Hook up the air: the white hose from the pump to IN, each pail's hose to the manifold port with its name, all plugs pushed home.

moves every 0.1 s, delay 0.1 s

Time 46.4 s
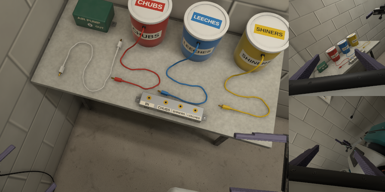C569 R554677272401507509494539408128e619736225 L431677270564507576570534438128e409741194

hold
B505500494
B518500479
B533499462
R501501503 L501501504 B540498453
B538498456
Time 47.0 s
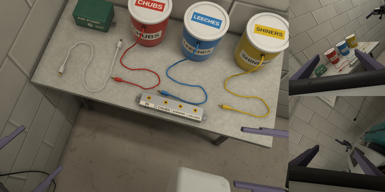C569 R560677278402507518487539409128e620736226 L437677286570507571565534432128e409741208

B526499470
hold
R498499498
hold
hold
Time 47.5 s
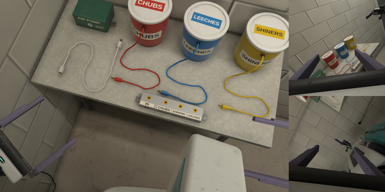C569 R565677282403507524480539410128e622736227 L443677300575507566560534428128e410741229

L500501501
hold
hold
hold
L503507510498499501460
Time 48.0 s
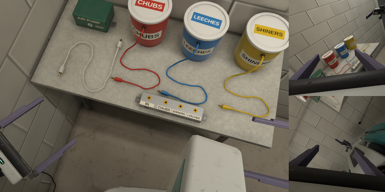C569 R565677283403507524480539410128e622736227 L443677300575507566560534428128e410741228

L507514522496498502460
L510521533494498502460
L511527540493497503460
L511530543491496504460
L511530543490495504460e488492511
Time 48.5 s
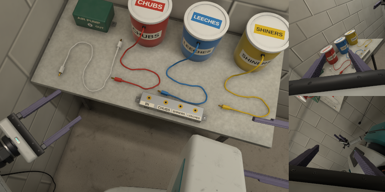C569 R565677283403507524480539410128e622736227 L448688316572517567561529427071e408740229

L511530544490494503475e488492516
L511530544491494503500
L510530544491494504500
L510530543490494504500
L510530543490494503500
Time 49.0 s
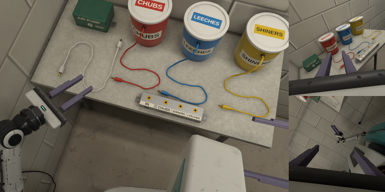C569 R565677283403507524480539410128e622736227 L454704339564534569567520428036e401734238

L509530544490494503500
L509530544490494504500
L509529544490493504500e508495540
L509529544491493503500
L510529544491493503500
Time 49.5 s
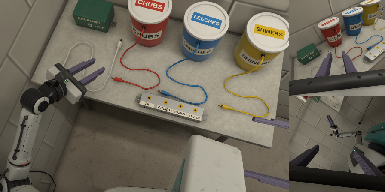C569 R565677283403507524480539410128e622736227 L460721363554550567573511433036e399728258

L509529544490493503500
L509528544490492503500
L509528543490492503500
L509527543490492504500e536495538
L509525540491493504500e540495535
